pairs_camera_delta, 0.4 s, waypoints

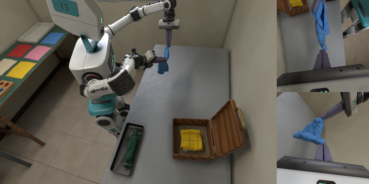R 164 -205 1036, 81 -13 57, 48 -40 -78, 2. L 211 -330 1146, 9 77 64, -95 -12 28, 2. Base. Camera 1052, -15 -62 -77

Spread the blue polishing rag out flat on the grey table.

R: position x=+14 y=-13 z=+14 rotation rx=-1.3 ry=+4.2 rz=-4.3 grip=-2 | L: position x=+17 y=-16 z=+15 rotation rx=+0.2 ry=+0.1 rz=-0.1 grip=-2 | base forward=+0 left=+0 turn_left=+0.0
